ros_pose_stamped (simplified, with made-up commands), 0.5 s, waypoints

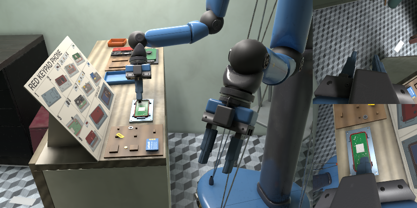R 504 -39 40, 14 59 -79, 98 -22 1, 0. L 421 526 172, 43 38 -82, 67 -75 0, 43. Base. Camera 608 967 592, -14 -85 -50, -98 20 -6
right_pose: {position: {x: 0.5044, y: -0.0387, z: 0.0405}, orientation: {x: -0.738, y: -0.594, z: -0.252, w: 0.198}}
right_gripper: {position: 0.0000}
left_pose: {position: {x: 0.4212, y: 0.5257, z: 0.1722}, orientation: {x: -0.891, y: -0.340, z: -0.282, w: 0.106}}
left_gripper: {position: 0.0431}
base: {forward: 0.0000, left: 0.0000, turn_left: 0.000}

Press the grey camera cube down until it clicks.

right_pose: {position: {x: 0.5046, y: -0.0386, z: 0.0363}, orientation: {x: -0.740, y: -0.594, z: -0.246, w: 0.197}}
right_gripper: {position: 0.0003}
left_pose: {position: {x: 0.4242, y: 0.5253, z: 0.1713}, orientation: {x: -0.892, y: -0.339, z: -0.280, w: 0.106}}
base: {forward: 0.0001, left: -0.0001, turn_left: 0.000}
